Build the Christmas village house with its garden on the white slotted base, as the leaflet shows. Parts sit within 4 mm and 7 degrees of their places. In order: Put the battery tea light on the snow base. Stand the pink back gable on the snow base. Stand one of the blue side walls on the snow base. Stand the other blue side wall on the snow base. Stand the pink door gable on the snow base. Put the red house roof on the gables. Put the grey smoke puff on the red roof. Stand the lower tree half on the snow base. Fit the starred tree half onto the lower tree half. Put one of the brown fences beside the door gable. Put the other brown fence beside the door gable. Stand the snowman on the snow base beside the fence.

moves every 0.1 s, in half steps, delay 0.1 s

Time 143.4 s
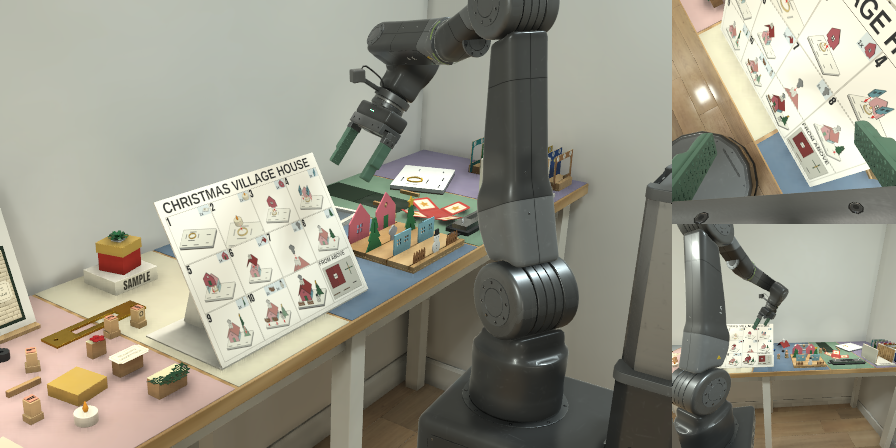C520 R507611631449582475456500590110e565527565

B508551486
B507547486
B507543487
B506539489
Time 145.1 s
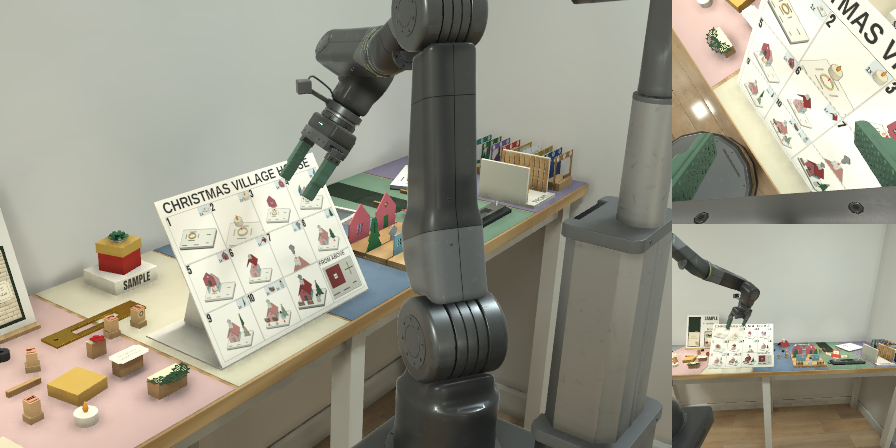C520 R485611606447582479464500593110e534527533

R488520474505518488495
R475532449506522484500
R464542429504524483484
R456544417503522484500
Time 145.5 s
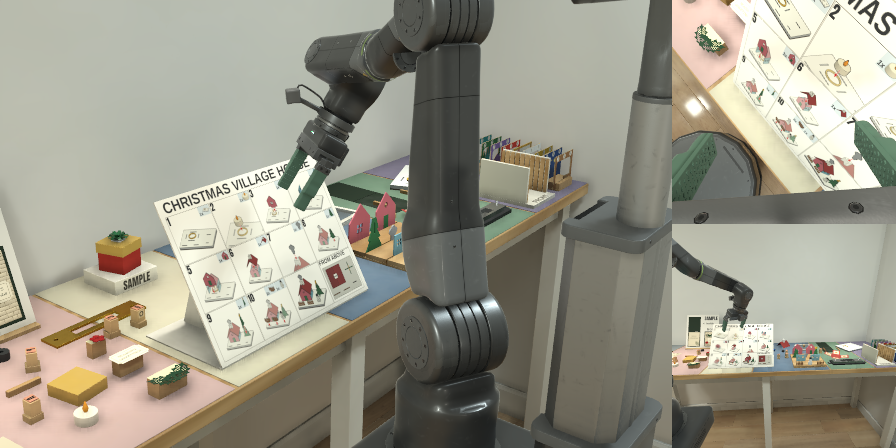C520 R481617598453588489477500597110e536525523

R451540413503520487473
R447538415502518489500
R444538418502516489491
R440536419499514489500
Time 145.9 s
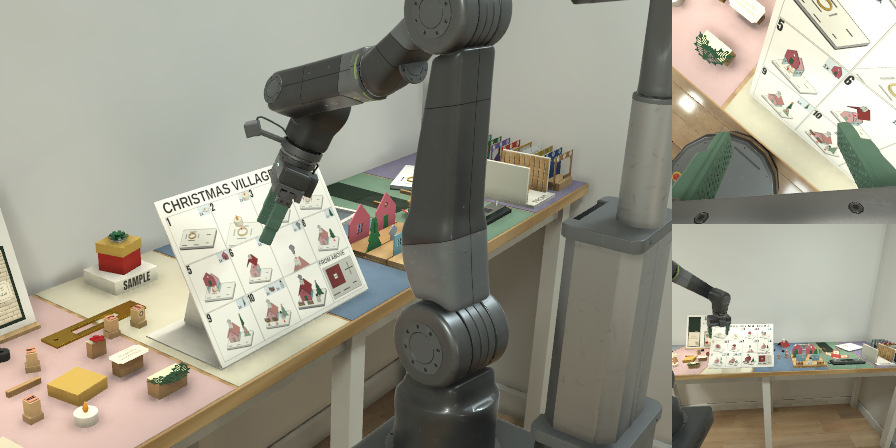C520 R470626580461592497491499600074e539525515

R437534420499514489493
R435534423501516490500
R433536424499516492497
R431534427498514490500
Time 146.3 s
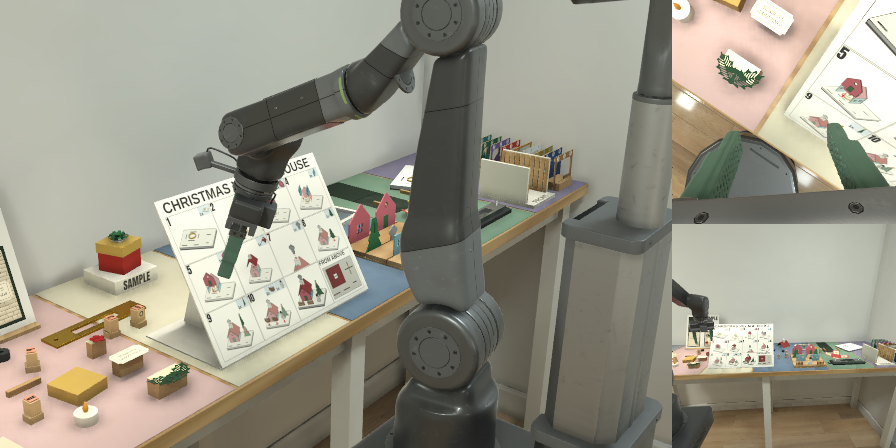C520 R457633564469595501501499600067e535525516

R428534430498514490500
R424536432498516490500
R421536435498516490500
R420536439498516490500
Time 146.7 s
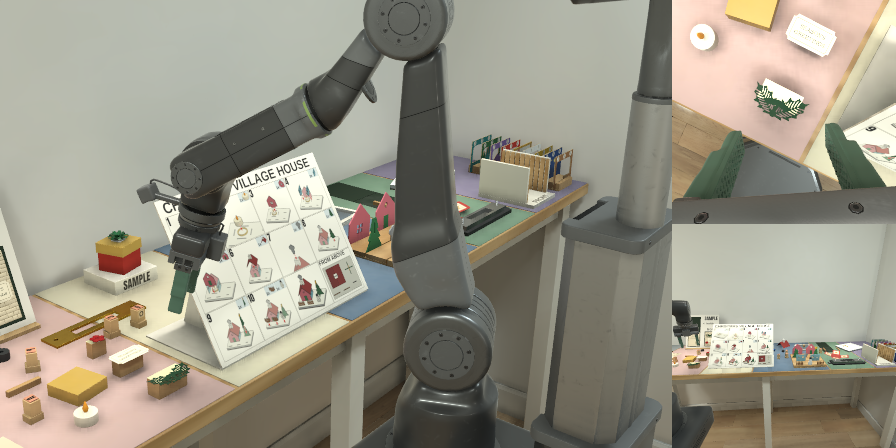C520 R439642547478597504514499599064e517528516

R421536442496516489500
R419540444495518488500
R418542448496520489500
R423546452495522488500
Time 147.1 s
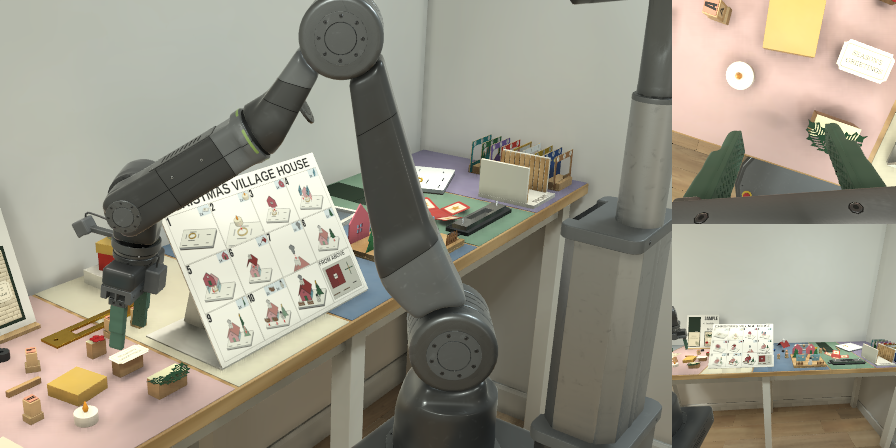C520 R421651534487599504527499596064e495536513

R430546458493522486500
R453540472493520486500
R479530485494518489500
R494516495
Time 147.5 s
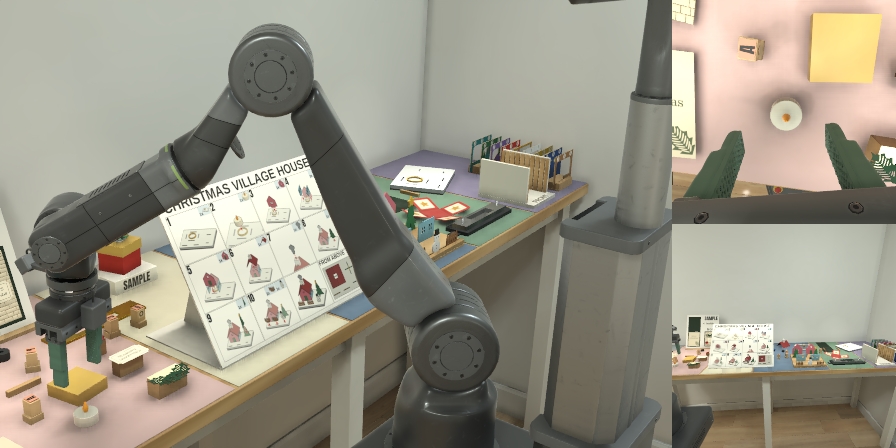C520 R408660526499600501542499591064e479545510

hold
R503498500500500500500
hold
hold
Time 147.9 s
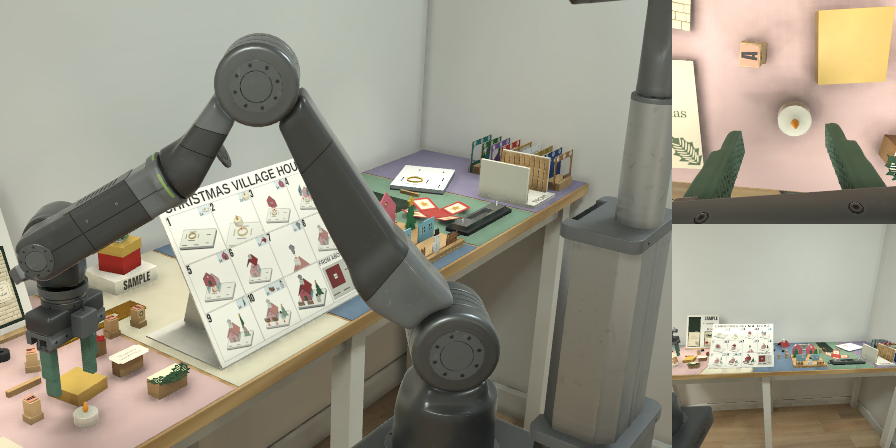C520 R407662525500600501545499590064e478546510

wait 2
R504496501
R506496502
R506496502
hold
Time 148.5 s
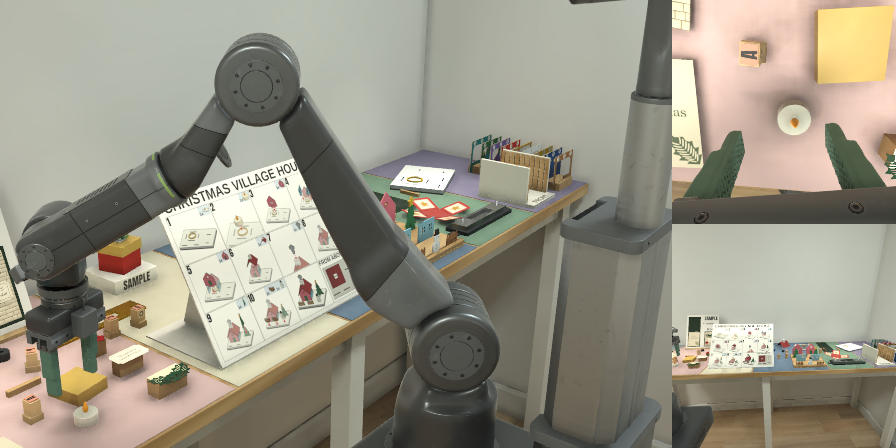C520 R407661526500600501544499590064e479545511

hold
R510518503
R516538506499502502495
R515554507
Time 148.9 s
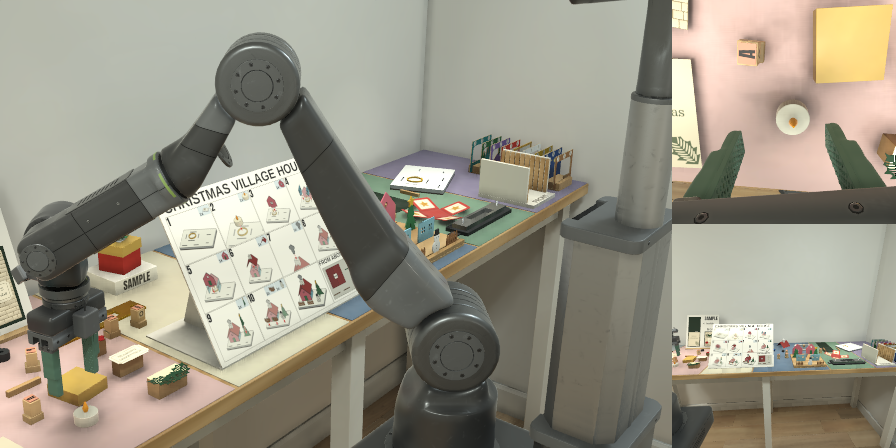C520 R409664526500600500545499589064e477546511

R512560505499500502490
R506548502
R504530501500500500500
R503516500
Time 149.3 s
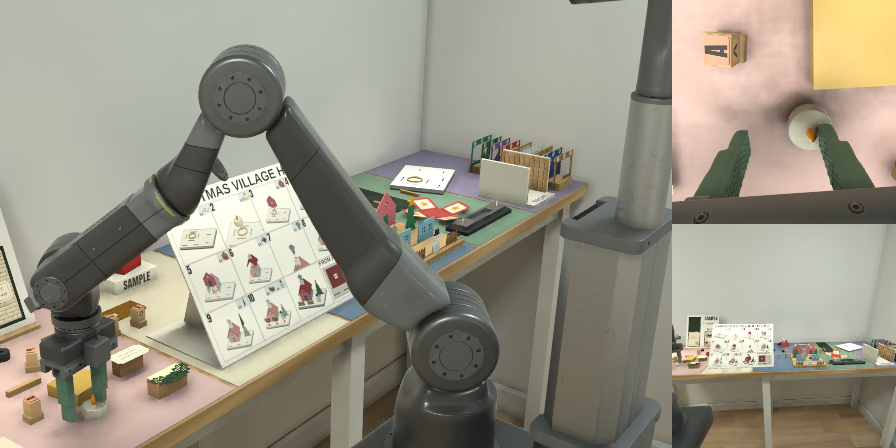C520 R410675527500600500545500589054e473550511

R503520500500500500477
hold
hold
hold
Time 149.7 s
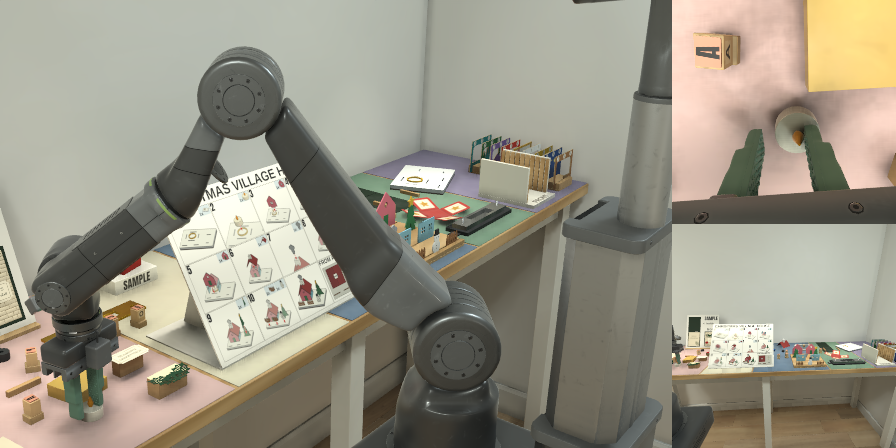C520 R410675528500600502545498589031e473550511

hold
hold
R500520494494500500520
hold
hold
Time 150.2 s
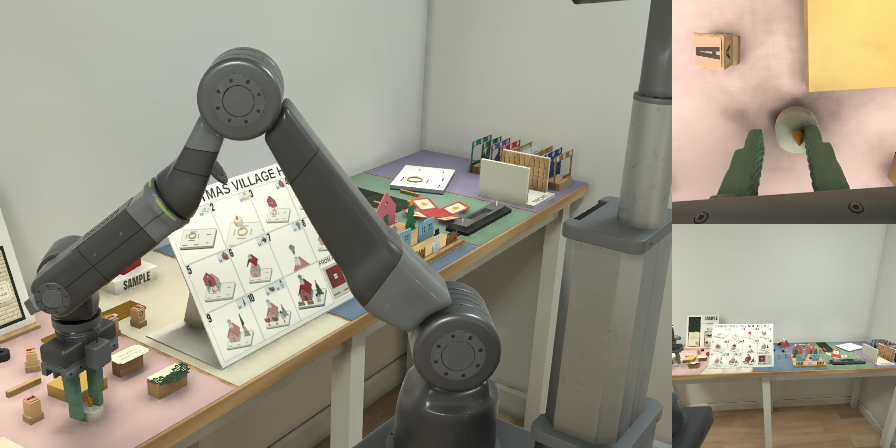C520 R410675528501600502545498589032e472550511

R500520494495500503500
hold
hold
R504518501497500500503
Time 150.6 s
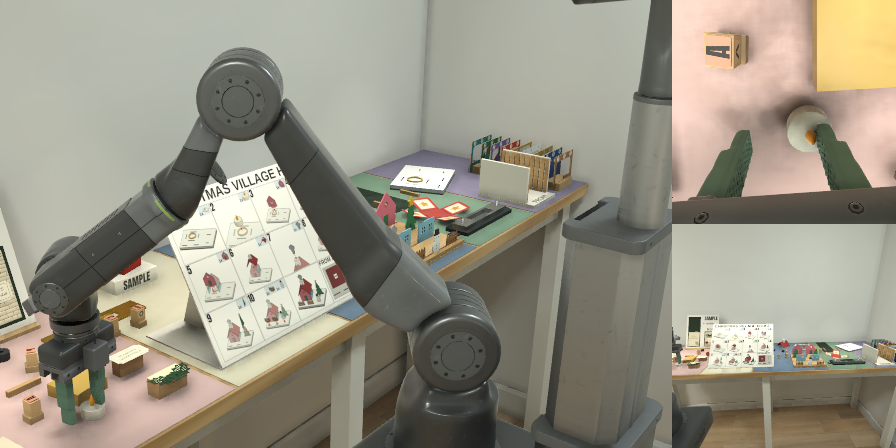C520 R410675526500600501545499589051e473550511

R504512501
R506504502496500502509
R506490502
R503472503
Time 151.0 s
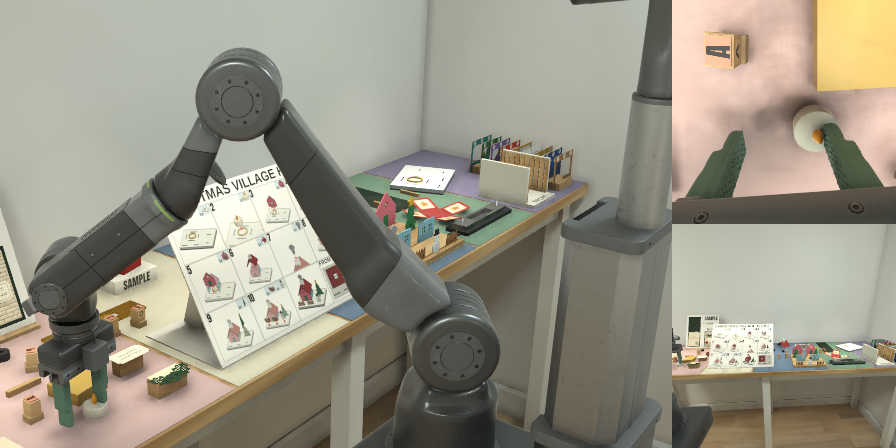C520 R410675526500600501545499589062e473550511

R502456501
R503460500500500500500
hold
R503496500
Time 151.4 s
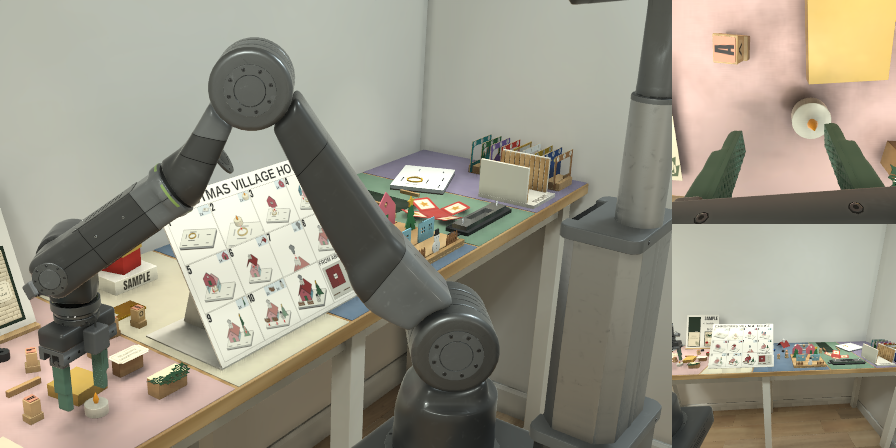C520 R410668527500600501545500589063e477547511

hold
hold
R508506515
R512518529498500499497
R514528530
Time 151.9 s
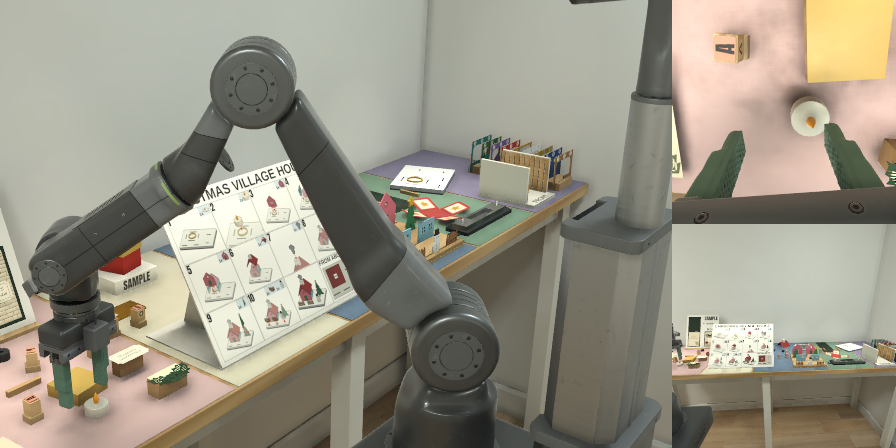C520 R411669529500600500545500589063e476547513

R512534523
R508530512
R503522505502500501492
R502514501
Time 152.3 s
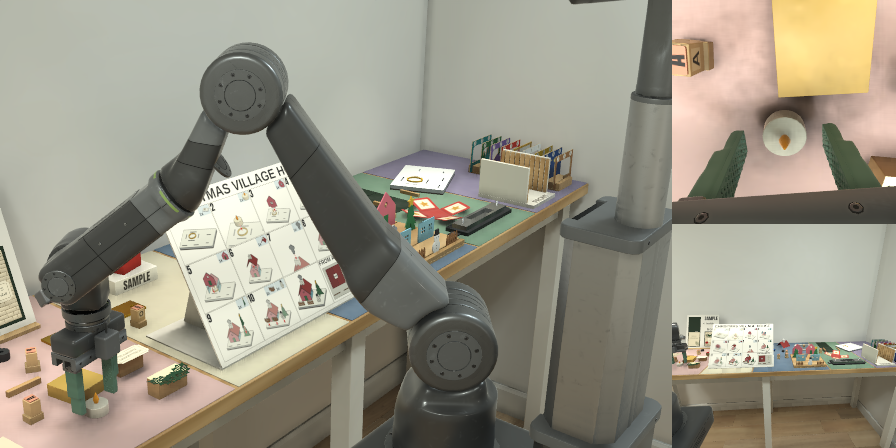C520 R412676533501600500545500589052e473550515

R503508500
hold
R503500500
R503498500499500502479
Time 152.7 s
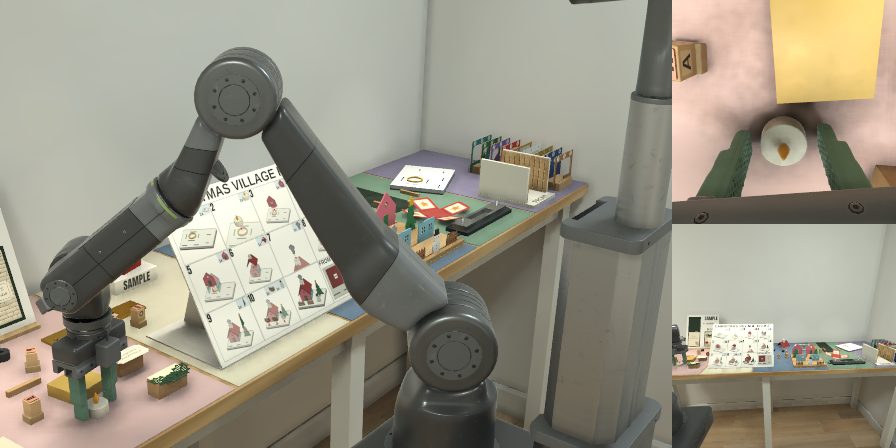C520 R412678533500600500545500589052e472551514

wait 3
R503498500500500500495
hold
hold
R502494501
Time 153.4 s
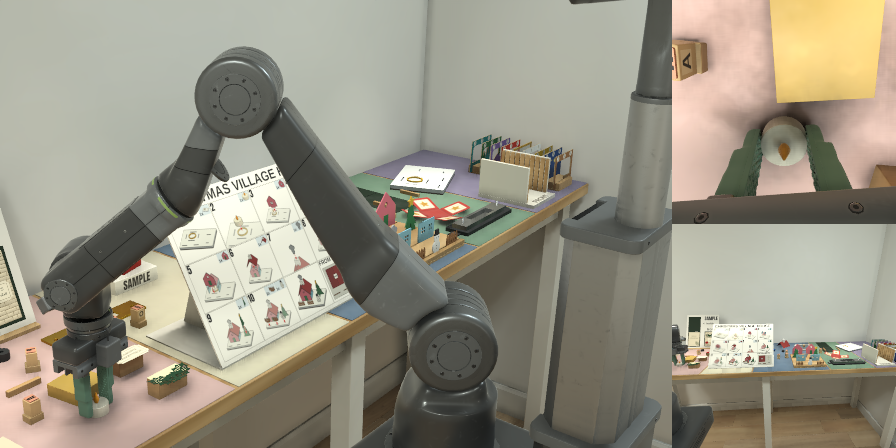C520 R412678533500600500545500589034e472551515

R502482501e499484502
R503466500e497468500
R503454500e500456500
R503448500e506454500
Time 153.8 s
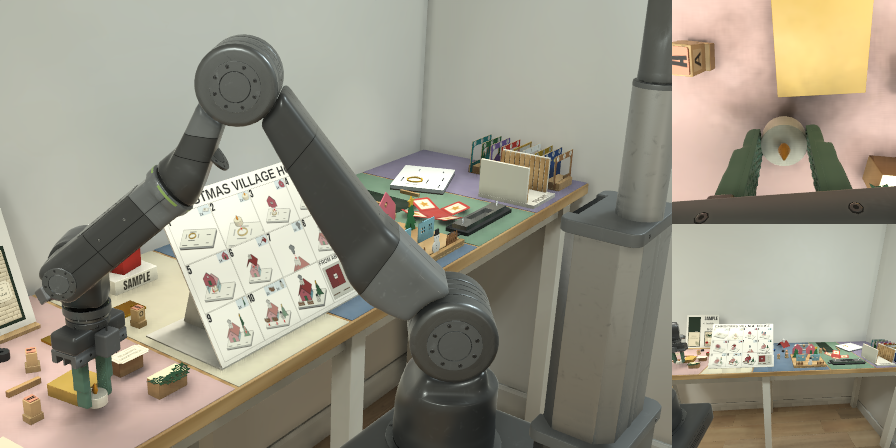C520 R412671533500600500545500589034e473544515

R503450500e504456501
R504456501e500458500
R504458501e497458500
R503462500e494460500
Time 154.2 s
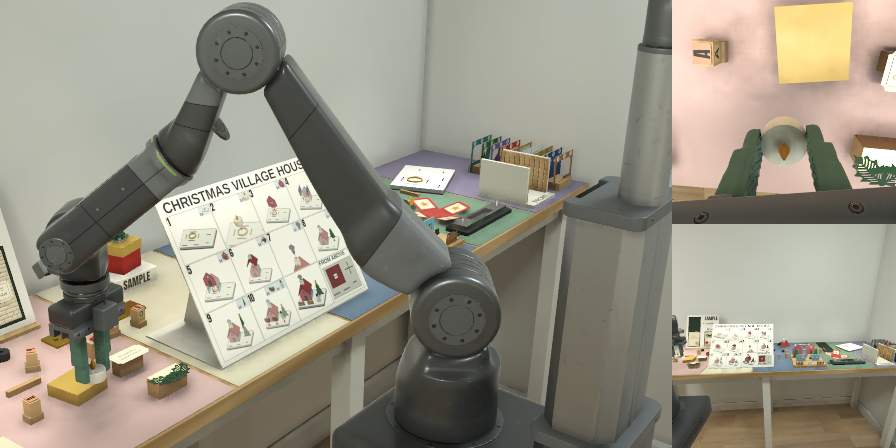C520 R412661533500600500545500589034e473534515

R503474500e493470499
hold
hold
hold
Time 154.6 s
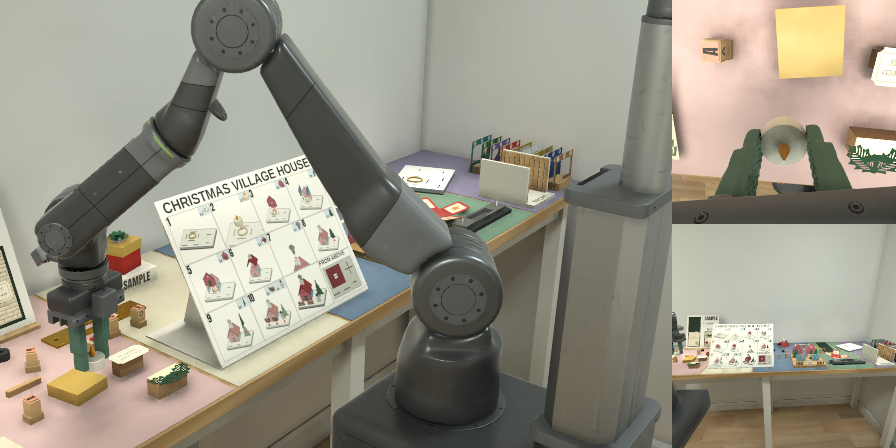C520 R412658533500600500545500589034e472531515

hold
hold
R513494490
R528490479
R548488465
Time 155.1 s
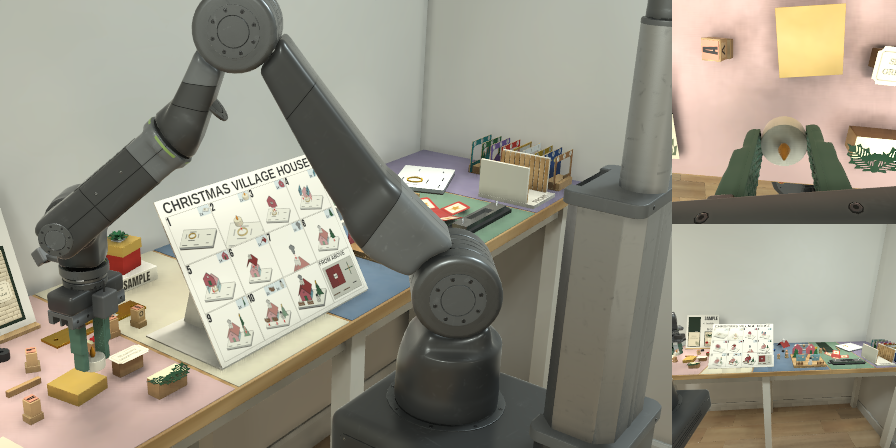C520 R414657532500600500545500589034e474529513

R566488454
R574488445
R575488443
R574488445
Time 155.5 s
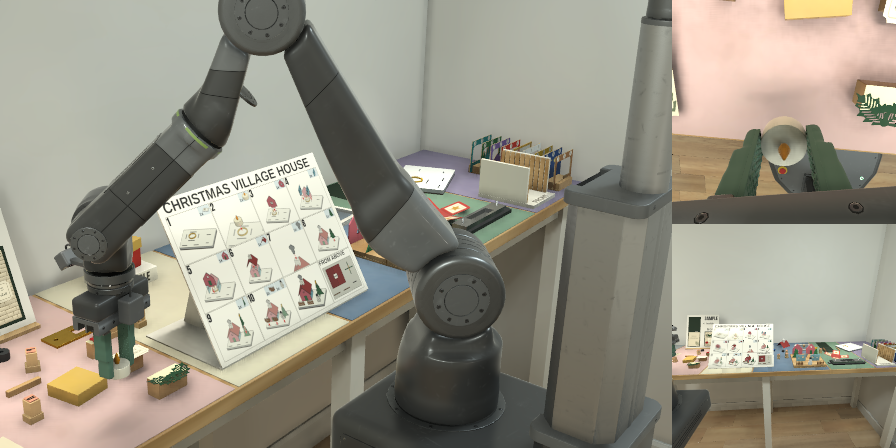C520 R428655521500600500545500589034e484522507

R570490449
R554492462
R537494476
R518496489
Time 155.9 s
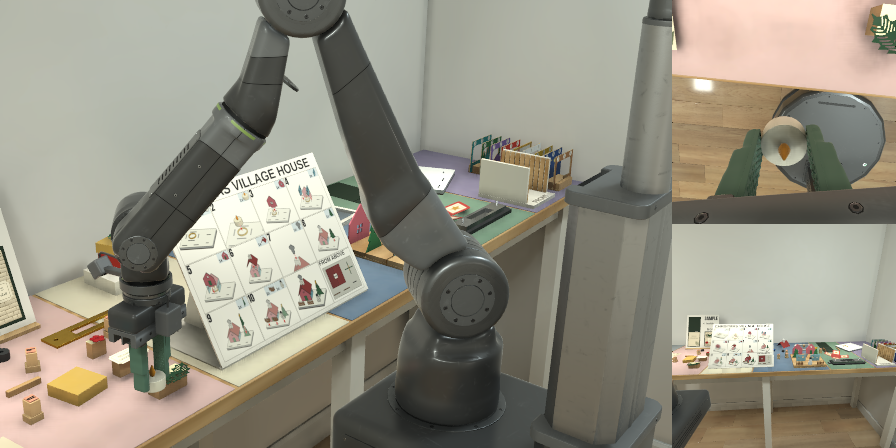C520 R441653511500600500545500589034e492517503

hold
hold
R502498501
hold
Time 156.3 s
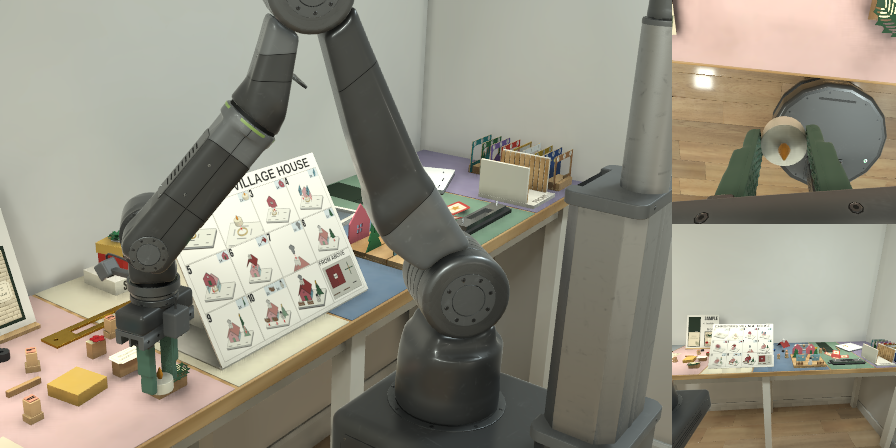C520 R442653510500600500545500589034e493517503

B500497500
B501492500
B502486500
B504480500
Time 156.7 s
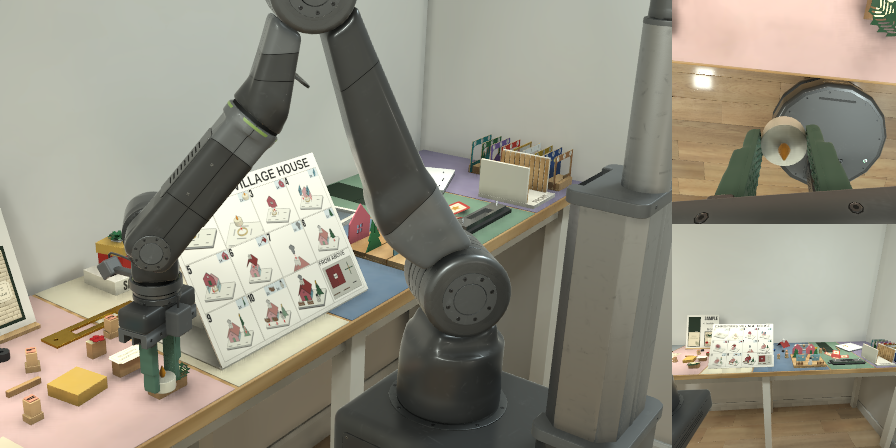C520 R444653513500600500545500589034e495517506

B505474500
B505469500
B505464500
B506460500
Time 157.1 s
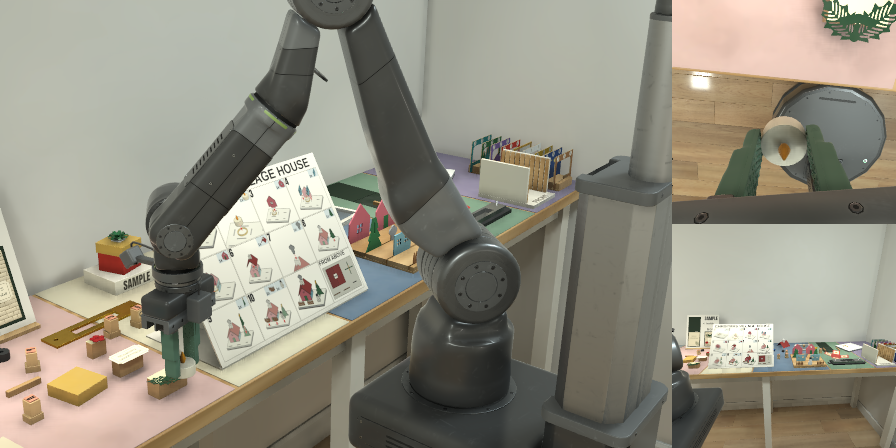C520 R450653525500600500545500589034e501517518

B508455500
B509451500
B509446500
B509443500
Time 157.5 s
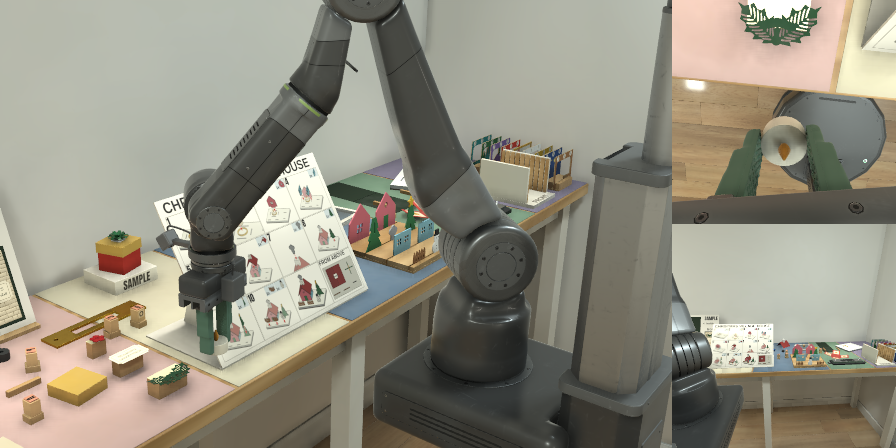C520 R459653541500600500545500589034e509517531

B509440500
B510437500
B511434500
B512432500
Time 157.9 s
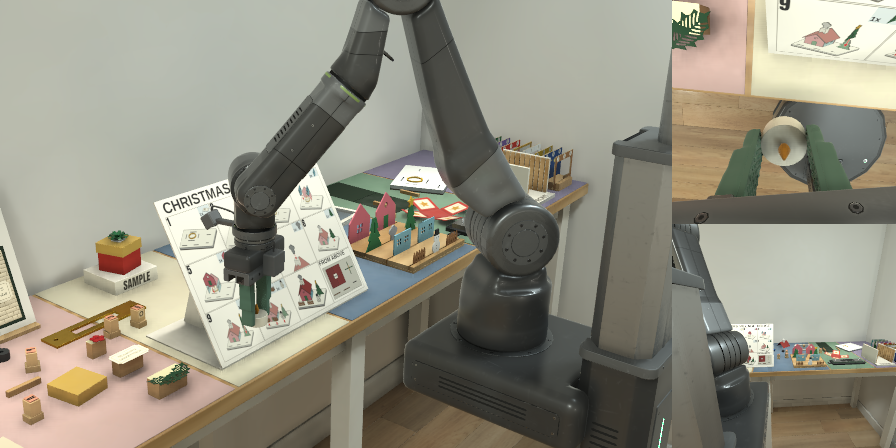C520 R475653568500600500545500589034e526517561

B512430500
B511429501
B511428501
B512428500
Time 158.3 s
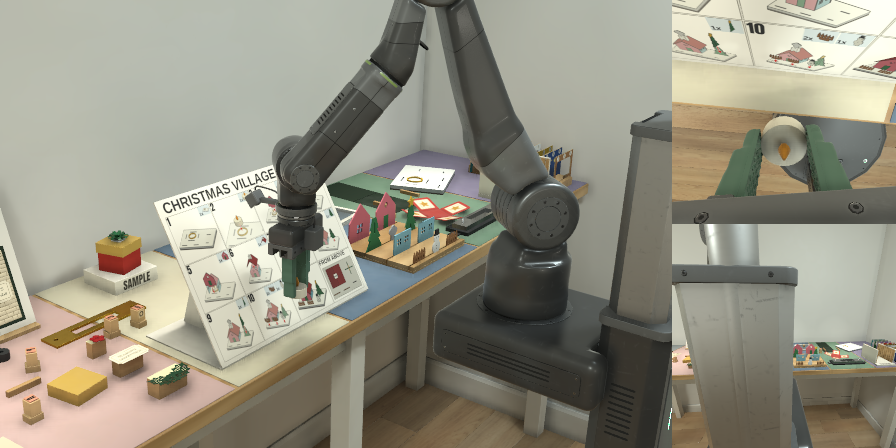C520 R490653596500600500545500589034e541517589

B512429500
B511430500
B511430500
B511432500
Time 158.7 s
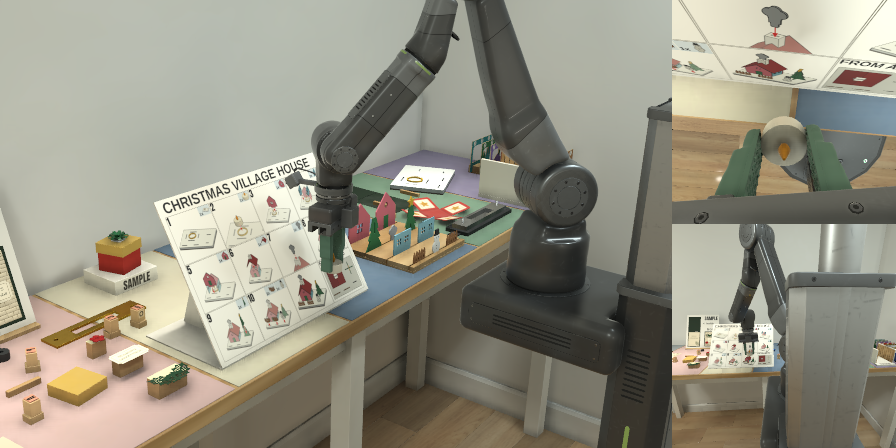C520 R506653624500600500545500589034e557517617

B511434500
B511437500
B510439500
B509442500
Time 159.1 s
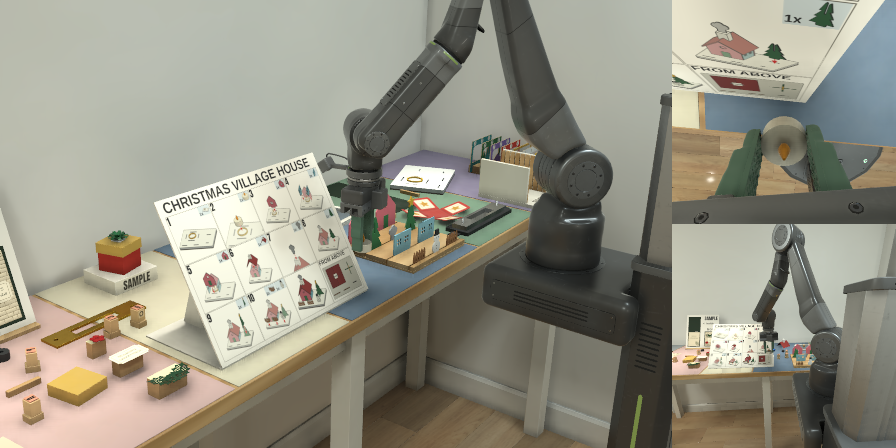C520 R520653649500600500545500589034e571517642

B508446500
B508451500
B508455500
B507459500
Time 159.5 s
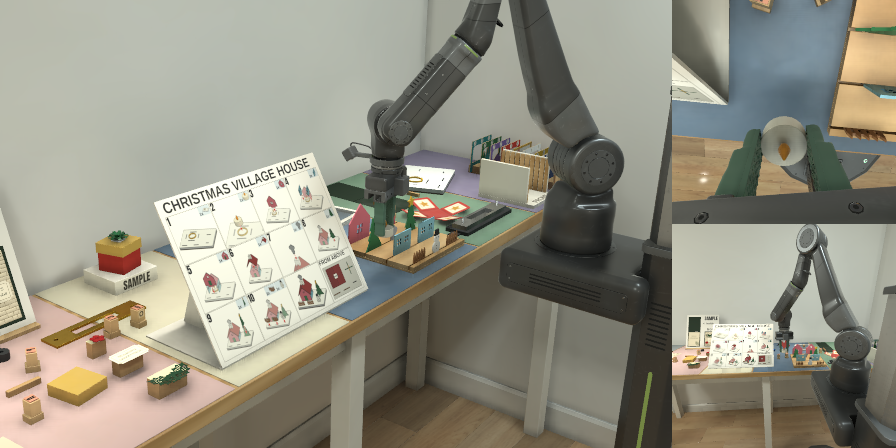C520 R531653669500600500545500589034e582517662

B506464500
B505470500
B504475500
B503480500
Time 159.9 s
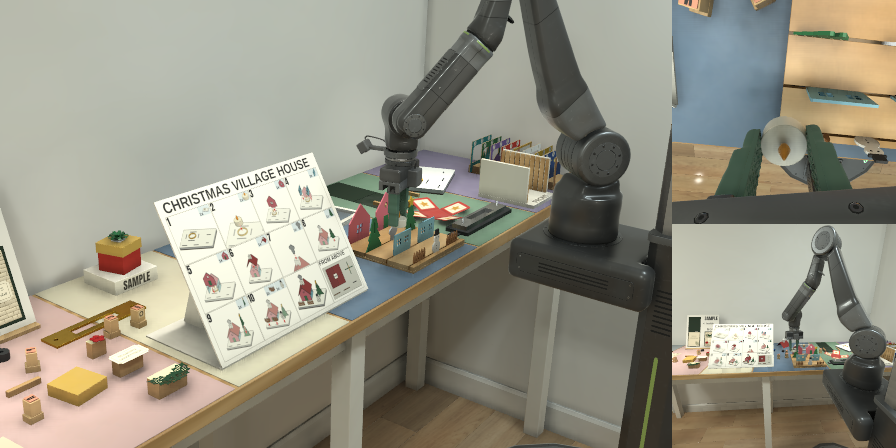C520 R537653680500600500545500589034e587517672

B502486500
B501491500
hold
hold
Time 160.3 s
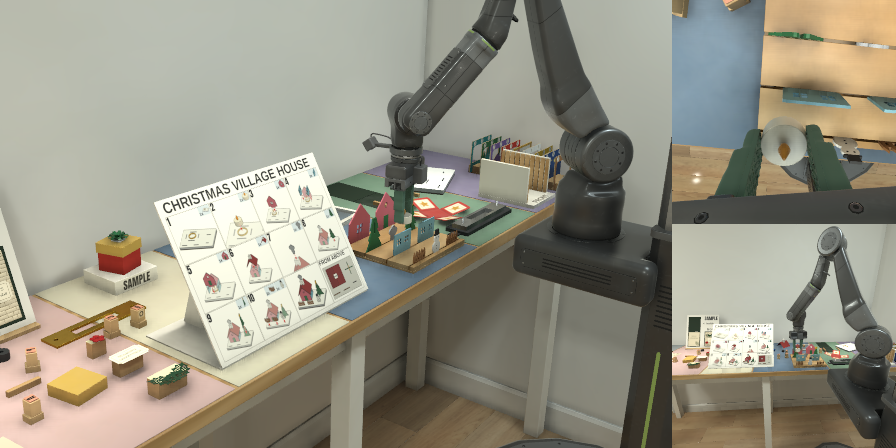C520 R540653685500600500545500589034e591517678

hold
hold
hold
R506492518500494500500
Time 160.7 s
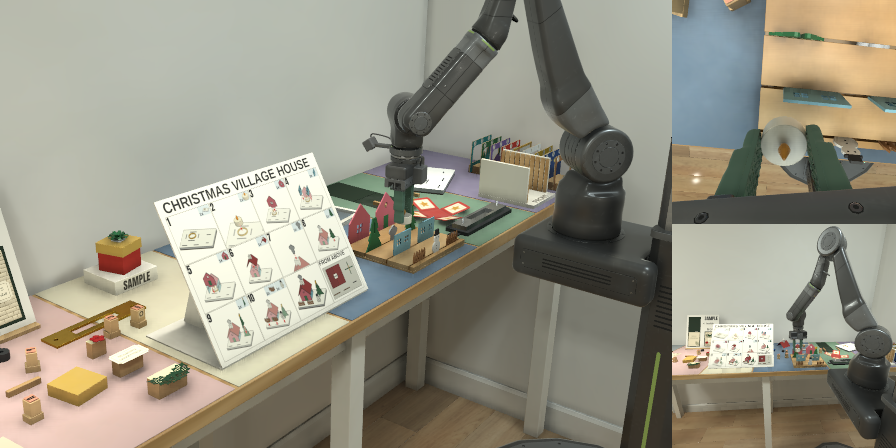C520 R540653685500600500545500589034e591517678

R509486539500488500500
R514484570500486500500
R515484595500486500500
R518486608500488500500
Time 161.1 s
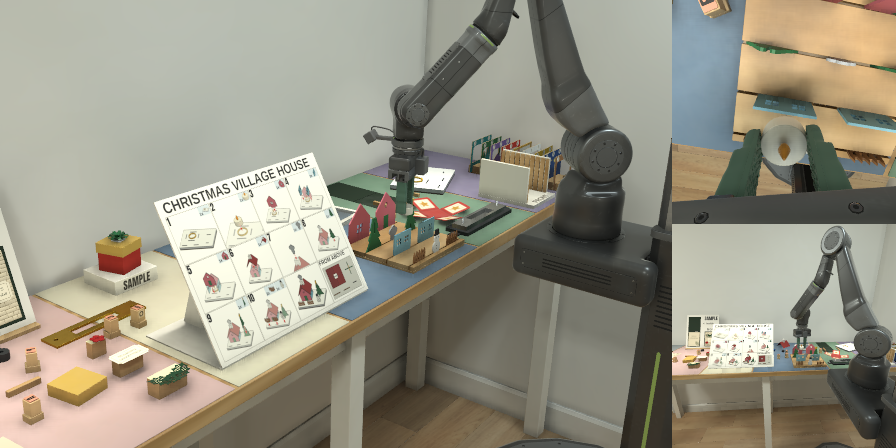C520 R542650696500600499537500593034e593516682

R519488609502490501500
R519490609503490500500
R519492609503492500500
R519496609501492498500
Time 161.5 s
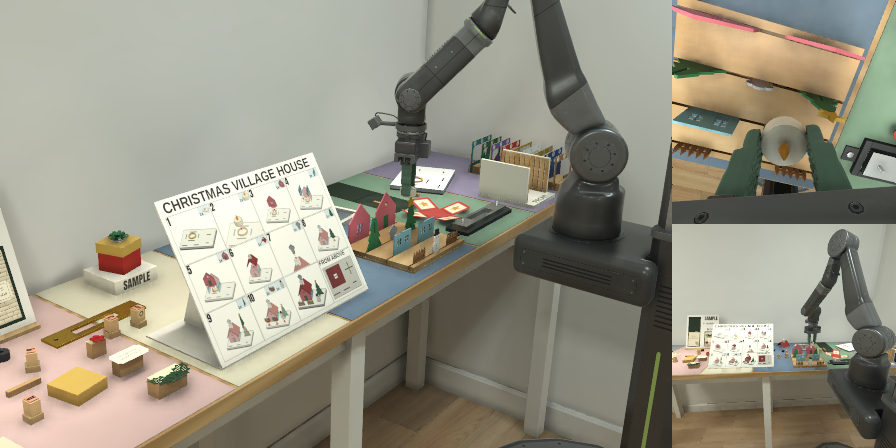C520 R546648723500600499529501596034e595515696

R519502609501492498500
R518506611502492501500
R519512609502492501500
R518514608501492498500
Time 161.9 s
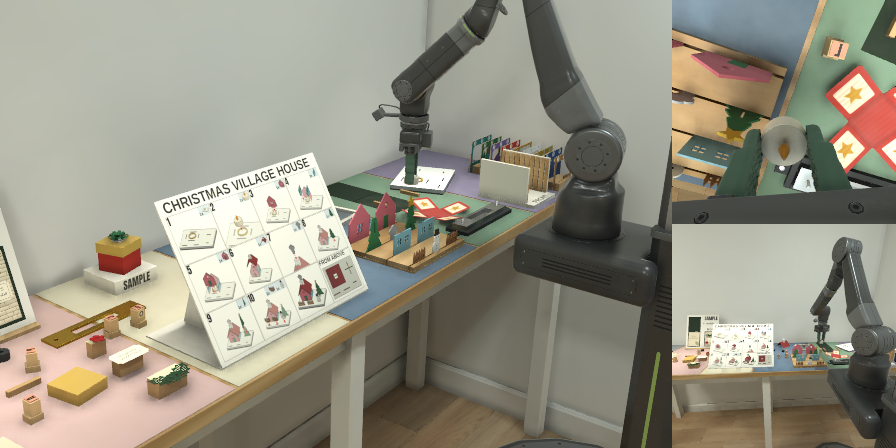C520 R550649747499600499523501597034e593518709

R518514608501492498500
R518514608502494501500
R519514606502494501500
R519516606503492500500
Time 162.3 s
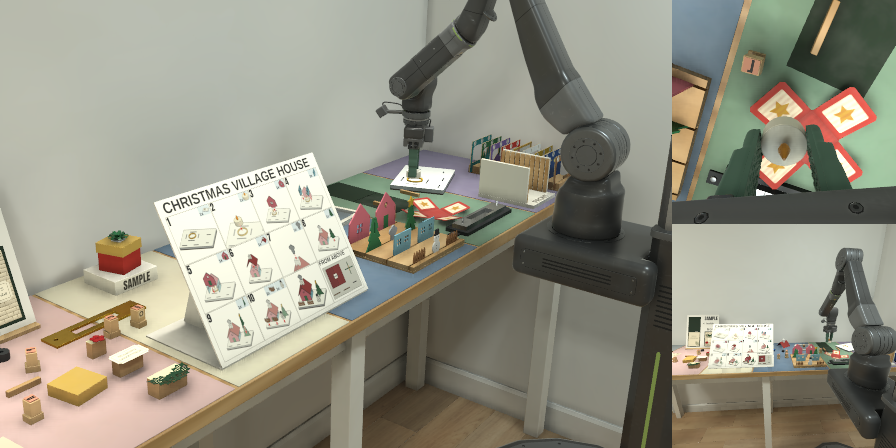C520 R553652768500600499518501598034e591522720

R518516608501492498500
R519514606500492500500
R518516605502492501500
R518516605503492500500
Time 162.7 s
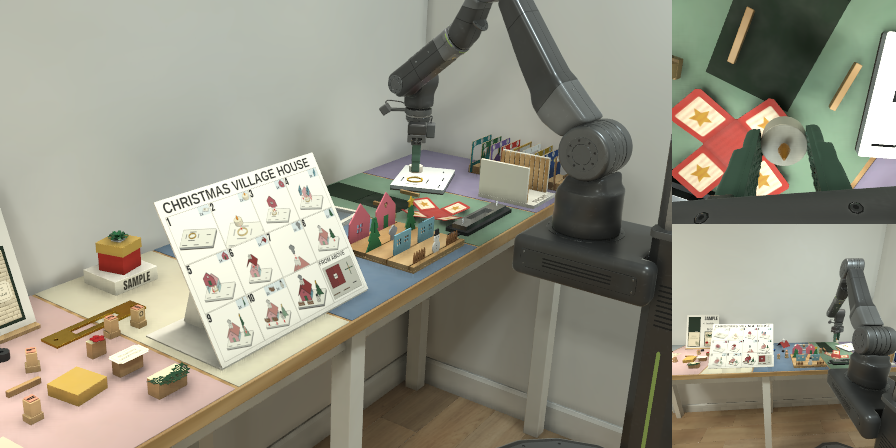C520 R557656795500600499511501599034e590532738

R518518605501492498500
R518520605500490500500
R517522602502490501500
R515524595502488501500
